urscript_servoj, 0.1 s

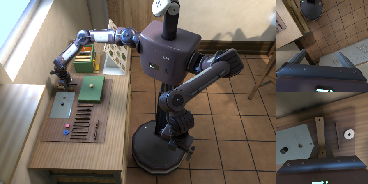R joints 52 75 -110 46 -36 28 -34, 274 -704 903, 0 0 -100, -93 -36 0, 21. L joints 145 23 -146 73 -84 53 117, 546 285 1404, 0 0 -100, 0 100 0, 110. Torso joints 939. Base. Camera 966 382 2266, -53 -34 -77, -53 85 -1
servoj([0.9006, 1.3146, -1.9276, 0.8109, -0.6264, 0.4817, -0.5916]) # right
rq_move(207) # right
servoj([2.5315, 0.4068, -2.5398, 1.2784, -1.4678, 0.9336, 2.0481]) # left
rq_move(0) # left
set_torso([0.939])
set_base([0.000, 0.000, 0.0000])

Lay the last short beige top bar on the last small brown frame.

servoj([0.9858, 1.4937, -1.9089, 1.0009, -0.7040, 0.4019, -0.6825]) # right
rq_move(225) # right
servoj([2.5355, 0.4108, -2.5381, 1.2847, -1.4684, 0.9311, 2.0502]) # left
set_base([0.000, 0.000, -0.0001])
